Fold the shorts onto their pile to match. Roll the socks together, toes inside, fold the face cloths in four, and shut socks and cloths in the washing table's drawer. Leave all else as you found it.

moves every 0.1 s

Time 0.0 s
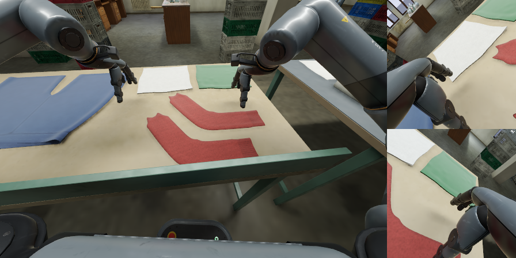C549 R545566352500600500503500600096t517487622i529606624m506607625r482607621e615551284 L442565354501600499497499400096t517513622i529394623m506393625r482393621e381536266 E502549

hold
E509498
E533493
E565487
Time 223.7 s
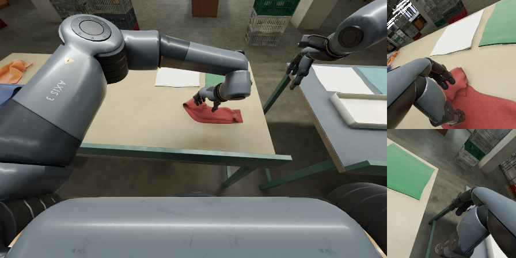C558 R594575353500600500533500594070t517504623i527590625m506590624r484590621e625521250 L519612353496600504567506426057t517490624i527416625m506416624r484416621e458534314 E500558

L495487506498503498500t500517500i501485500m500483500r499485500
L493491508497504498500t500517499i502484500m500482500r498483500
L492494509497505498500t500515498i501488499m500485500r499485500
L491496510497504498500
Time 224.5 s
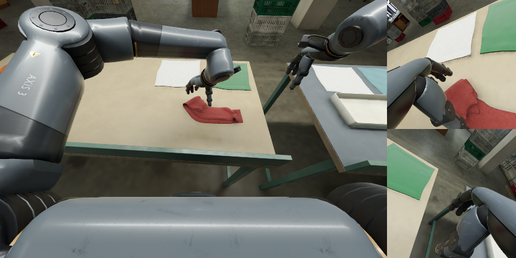C558 R594575353500600500533500594070t517504623i527590625m506590624r484590621e625521250 L511607362503600495557494418096t517513622i529394623m506393625r482394621e445531314 E500558

L486498513497504498500
L487499513498504498500
L488499512498504498500
L493500507
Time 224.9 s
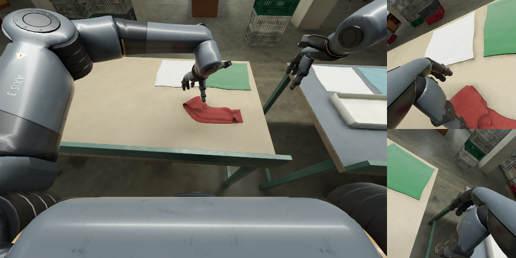C558 R594575353500600500533500594070t517504623i527590625m506590624r484590621e625521250 L506607367505599491552490415096t517513622i529394623m506393625r482394621e439531314 E500558

L498500503
hold
hold
hold
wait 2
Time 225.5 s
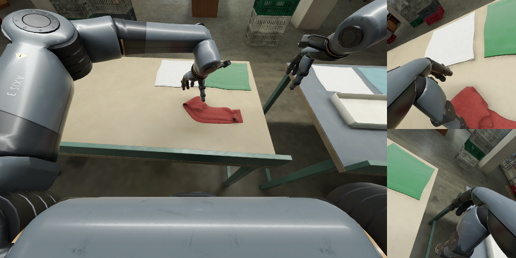C558 R594575353500600500533500594070t517504623i527590625m506590624r484590621e625521250 L506607367505599491552490415096t517513622i529394623m506393625r482394621e438532314 E500558

hold
L502505496500497500500
L505511493501493500500
L505515493501491501500
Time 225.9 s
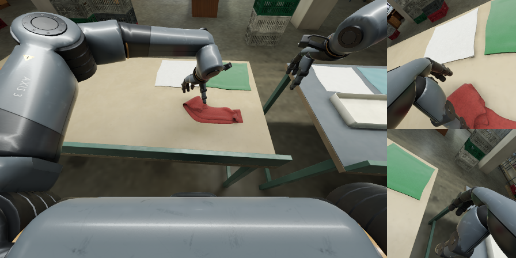C558 R594575353500600500533500594070t517504623i527590625m506590624r484590621e625521251 L507610366506600492558490419096t517513622i529394623m506393625r482394621e440533314 E500558

L505516493501491501500
L504517495500493500500
L503518497500496500500
L501517498
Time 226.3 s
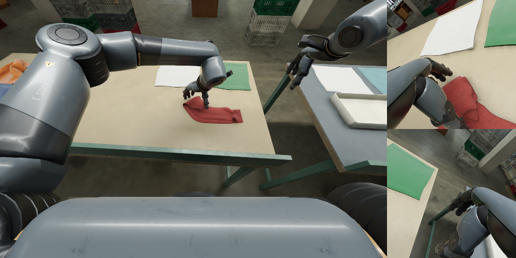C558 R594575353500600500533500594070t517504623i527590625m506590624r484590621e625521250 L509618364506600493565491424096t517513622i529394623m506393625r482394621e445537315 E500558

L500515498
L501508499
hold
L500500500
hold
L499500500t500497501i500503501m500501500
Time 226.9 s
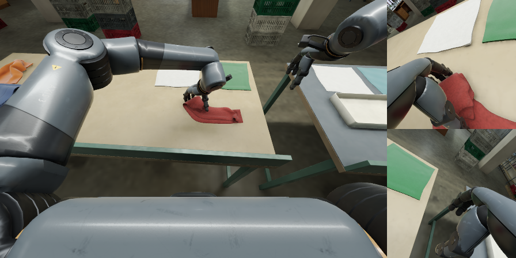C558 R594575353500600500533500594070t517504623i527590625m506590624r484590621e625521251 L509621363506600493565491424096t517513622i529394623m506393625r482394621e446539315 E500558

Lt500488502i499510502m500506500r501506500
L499500501t500483502i499515501m500512500r501511500
L498500502499500499500t500485501i499513500m500512500r501511500
L498500502t500489500i499510500m500512500r501511500
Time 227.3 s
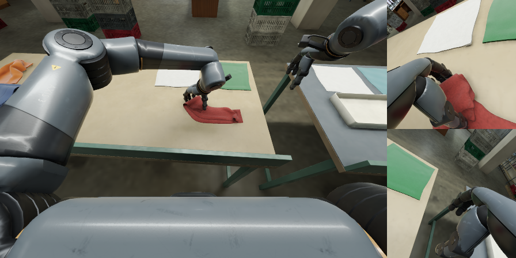C558 R594575353500600500533500594070t517504623i527590625m506590624r484590621e625521251 L509621364506600493565490424074t517497624i528408625m506404625r483403621e445539315 E500558

L498500502499500499500t500497500i500505500m500512500r501511500
Lt500495500i500505500m500505500r501510500
L499500501499500499500i500504500m500505500r500504500
L499499502t500493500m500501500r500505500
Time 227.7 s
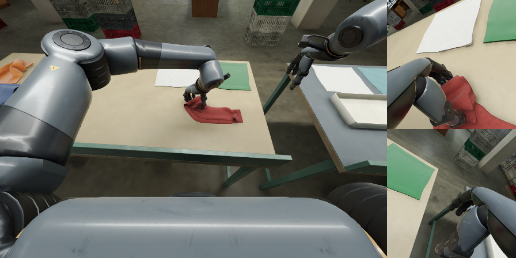C558 R594575353500600500533500594070t517504623i527590625m506590624r484590621e625521250 L508621364507599491564489424062t517492624i527414625m506413625r484414621e444539315 E500558

L498499502t501479497i499510499m500506499r500504500
L498500502499500499500t502467493i499518498m500510498r500505500
L498500502t502476495i499515498m500511499r501506500
Lt501491498i499509499m500510500r501510500
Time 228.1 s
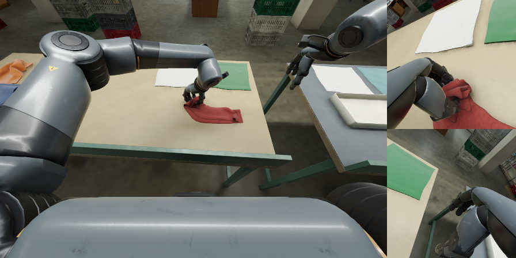C558 R594575353500600500533500594070t517504623i527590625m506590624r484590621e625521250 L507621365508599490564487425020t518463619i526430623m506423623r484420621e443539315 E500558

L498500501499500499500t499503502m500508500r501512500
L498500502t499506503i500501501r501510499
L498500502t499506503m500503501r501507499
L499500501499500499500r500505500
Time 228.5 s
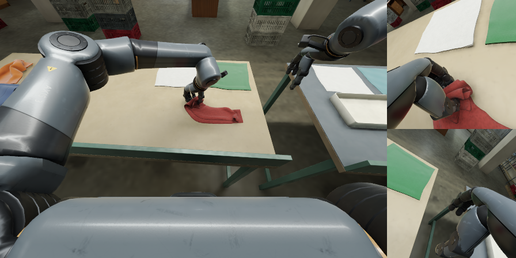C558 R594575353500600500533500594070t517504623i527590625m506590624r484590621e625521250 L507621366509599489564486425019t518468622i525433624m506431624r486432621e443540315 E500558

L499500501t500503501m500502501r500504500
Li500501500r500504500
Lt500501500
Lt499501500m500501500
Lt499502500
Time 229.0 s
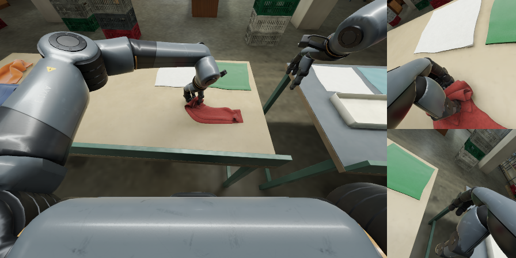C558 R594575353500600500533500594070t517504623i527590625m506590624r484590621e625521250 L506621366510599488564484425021t517471623i525433624m506433625r486437621e442540315 E500558

L499500500497500498500t500495499i500503500m500502500
L499501501492500493500t502482495i499510498m500505498
L498502501488500489500t503471489i499516495m500509497
L498501502486500488500t503471487i499517494m500510496r500502500
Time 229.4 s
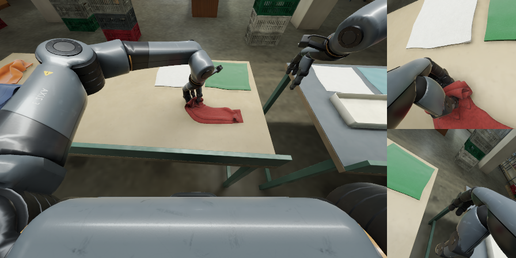C558 R594575353500600500533500594070t517504623i527590625m506590624r484590621e625521250 L506621366521595475561467428006t517461621i525439623m506437623r486438621e439542315 E500558

L498501501486500489500i499516494m500509497r500503500
L499501501488500489500
L499501501489500490500t504475488i499516494m500509497r500503500
L499502500489500491500i499517494
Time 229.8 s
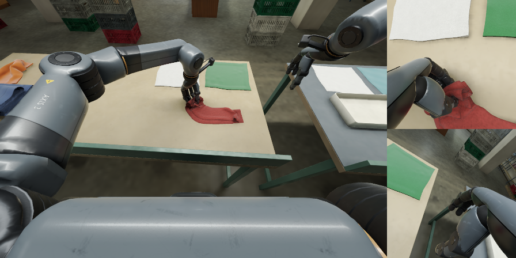C558 R594575353500600500533500594070t517504623i527590625m506590624r484590621e625521251 L506621366534585461556448435005t517461621i525439623m506439623r486440621e435548314 E500558

L500503499489500491500t504474487r500502500
L500504499489500490500t504473487m500508498r500502500
L500505499491500492500i499517494m500508498
L501506499495500496500m500508498r500502500
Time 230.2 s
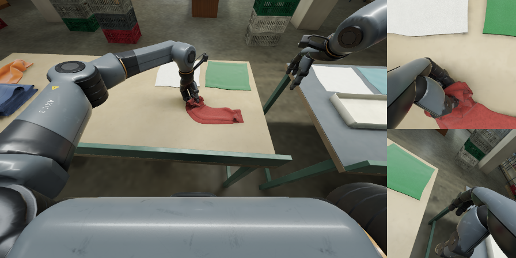C558 R594575353500600500533500594070t517504623i527590625m506590624r484590621e626521251 L506620367544573449548432444005t517463622i525441624m506442623r486443621e435553314 E500558

Lt504471486i499518493m500508497r500502500
L502505497t504470486
Lr500502500
Lt504470486
Lt504471486
Lt504471487i499516494m500507498
hold
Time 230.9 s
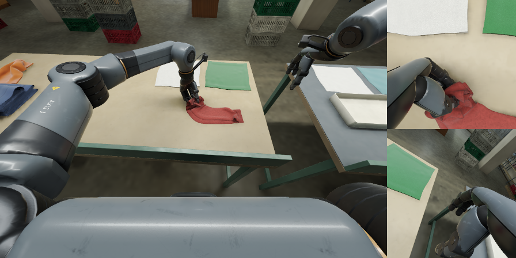C558 R594575353500600500533500594070t517504623i527590625m506590624r484590621e626521251 L507620367545573448548432444005t517463622i525441624m506442623r487445621e435553314 E500558

L501502498501500501500t504472487
L502497497504500504500t504472488r500501500
L502491498508499507500t503474489i499515494
L501487499510498509500t503476490i499515495
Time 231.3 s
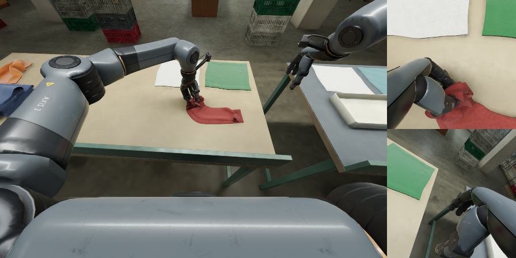C558 R594575353500600500533500594070t517504623i527590625m506590624r484590621e625521250 L507618366539581455553441440005t517463623i525441624m506441624r487445622e434550314 E500558

L501487498511499509500t503477491i499514495m500508497r500502499
L502488497511499510500t503479491i499514495m500507497
L503490498512499511500t502480492i499513495
L505491497512499511500t502481493i499512496m500507498
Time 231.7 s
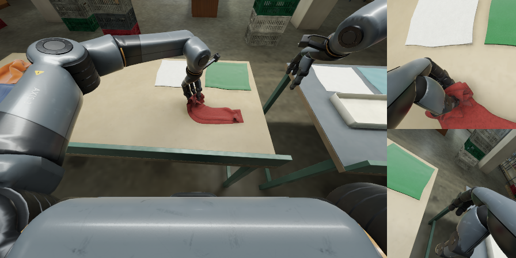C558 R594575353500600500533500594070t517504623i527590625m506590624r484590621e625521250 L507614366528591469561458432005t517462623i525440625m506440624r487445621e436542314 E500558

L505492496512499511500
L506493495512499512500t502482494
L507495494513498512500t502483494i499512496r500502500
L507497494513498512500t502484494
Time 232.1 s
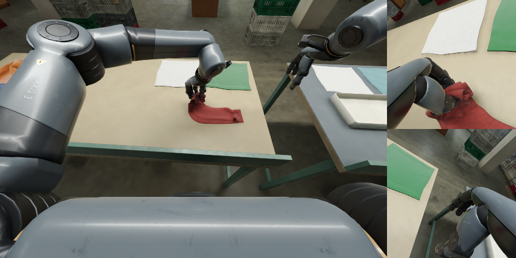C558 R594575353500600500533500594070t517504623i527590625m506590624r484590621e625521251 L509611364510599490568486428006t517462623i525439625m506440626r487446621e443535315 E500558

L507498495513499513500t502486495i499511496m500507497
L507499494513499513500t501487495
L506500493512498513500t501487496i499510497
L506500493512498513500
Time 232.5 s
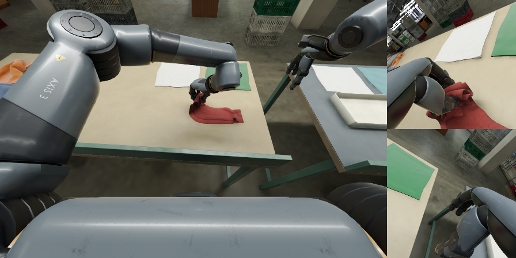C558 R594575353500600500533500594070t517504623i527590625m506590624r484590621e625521251 L511611362490599509570514430006t517463623i525439625m506440625r487446621e454532314 E500558

L507499493513498512500
L508500492513498512500
L508501492512498512500t501488496
L509502491511498512500t501489497m500506498
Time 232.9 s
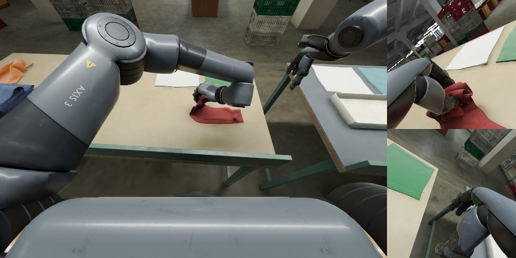C558 R594575353500600500533500594070t517504623i527590625m506590624r484590621e625521251 L514611360472592527567539437006t517462623i525439625m506440625r487446621e468533312 E500558

L510503491510498511500t501490497i499509497
L510507490510498511500
L511509489510498511500t501490497r500502500e527521489
L512511488509499510500t501491498i499508498m500505498e523527490
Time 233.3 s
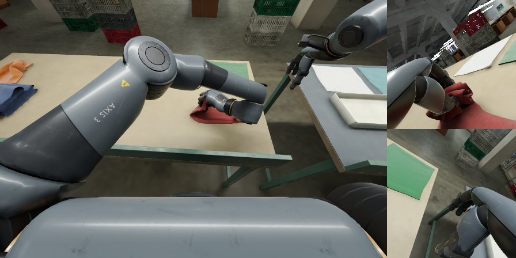C558 R594575353500600500533500594070t517504623i527590625m506590624r484590621e625521251 L518613356457581539561558446006t517463623i525440625m506440626r487447622e481539308 E500558

Re501502500 L509510490506499507500t501492498i499507498e518522491
L504505494503499504500r500501499e508511496
L501501498501500501500t501493498r500501499e502503499
Lt501494498i500506498
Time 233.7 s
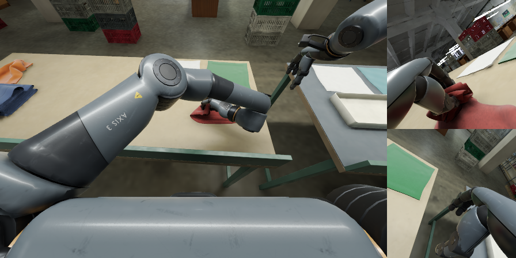C558 R594575353500600500533500594070t517504623i527590625m506590624r484590621e626521251 L520615354452577542558563449007t517464624i525440625m506441626r487448621e485545306 E500558

Lt501495499i500505499m500504499
Lt501495499
L500500500499500499500t500496499i500504499m500502499
L501500499497500497500t500503499i500497499m500495499r499492501e493501504
L501499498495500494500t500514500i501487500m500487500r498482501e485503508
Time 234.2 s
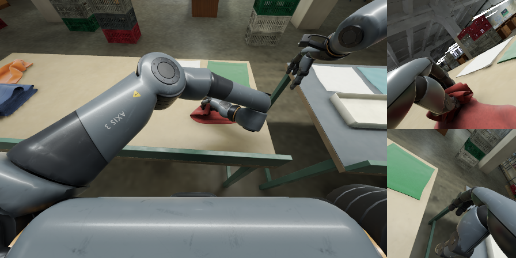C558 R594575353500600500533500594070t517504623i527590625m506590624r484590621e625522251 L520615353453578541559562448008t517465624i525440626m506441626r487448621e484545306 E500558

L501499498494500493500t500519499i502482499m500483499r498478500
L502500498494500493500t500517499i501484499m500486499r499486499
L503500497494500493500t500510499i501492499m500491499r499490499e495491503
L503499497494500493500t500504500r499494500e497487502
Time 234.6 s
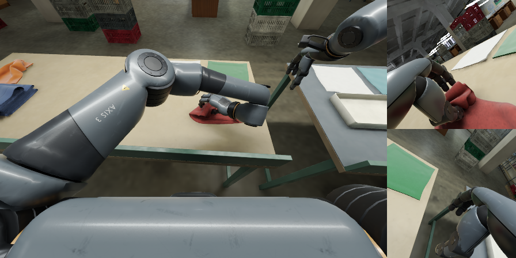C558 R594575353500600500533500594070t517504623i527590625m506590624r484590621e626522250 L522616352463587532565549442046t517485623i526422624m506423624r485426621e479544309 E500558

L502499498494500493500e496487502
L502499497494500493500e494488502
L503499496494500494500r500499500
L504499496495499494500
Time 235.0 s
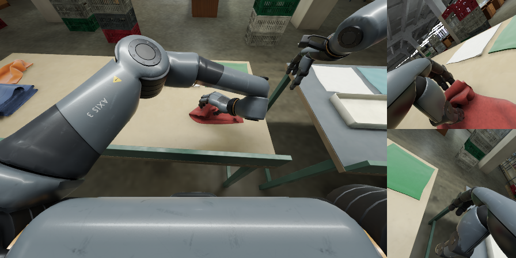C558 R594575353500600500533500594070t517504623i527590625m506590624r484590621e626522251 L523616351471592526569539439048t516486623i526421624m506421624r485421621e477539310 E500558

L505499495495499494500
L504499495495500494500
L504499496495500494500
L504499495495499494500
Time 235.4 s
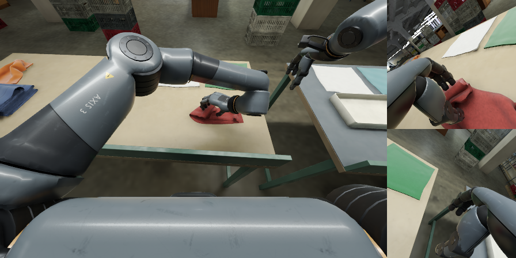C558 R594575353500600500533500594070t517504623i527590625m506590624r484590621e626522251 L525615348481597517573526437048t516486623i526421624m506421624r485421621e474539311 E500558

L504499495495499495500
L504499496496500495500
L502499498497500497500
hold
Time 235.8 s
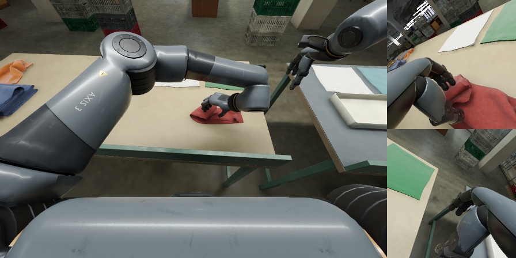C558 R594575353500600500533500594070t517504623i527590625m506590624r484590621e625522251 L527615346487598512575518436048t516486623i526421624m506421624r485421621e471539312 E500558

L500500500
hold
hold
L497487502497500497500t500501500i500499500m500499500r500499500
L495476504494500493500t500506500i501493500m500493500r499493500
